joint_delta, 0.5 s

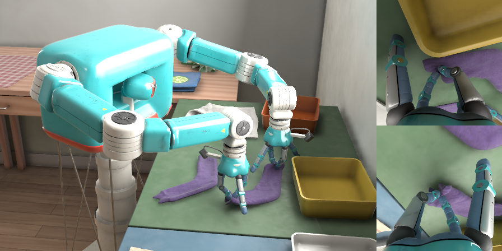R joints 80 33 -71 78 83 -87 10, 522 -110 836, 0 0 -100, 63 77 0, 0, tips 0 -7 124, 85 0 117, 0 6 124, -81 0 120. L joints 77 27 -63 67 -103 92 20, 554 111 836, 0 -1 -100, 85 -53 0, 0, tips 0 6 124, 83 0 119, 0 -7 124, -82 0 119. Torso joints 377. Base. Camera 1021 -1099 1545, -49 76 -42, 84 54 0

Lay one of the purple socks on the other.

R520566536629539444536501t500533471i495500503m500460454r496500497 L516547528656537563646500t500468471i497500501m500539457r497500498 B500500500
